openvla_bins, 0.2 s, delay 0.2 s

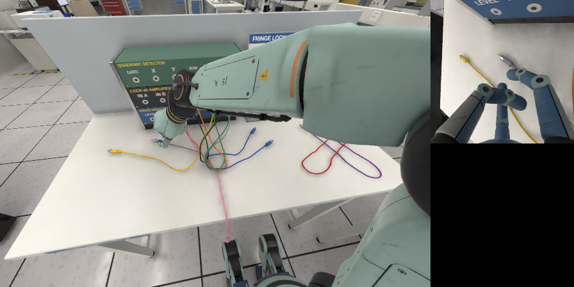R -190 -23 497, -58 36 73, 77 53 35, 26, tips 0 29 108, 15 9 146, -15 9 146. Base. Head -9 49. Camera 1276, 0 -66 -75

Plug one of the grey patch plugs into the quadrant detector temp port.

120 129 141 134 127 125 48 128 128 128 128 128 128 128 128 128 128 128 128 128 128
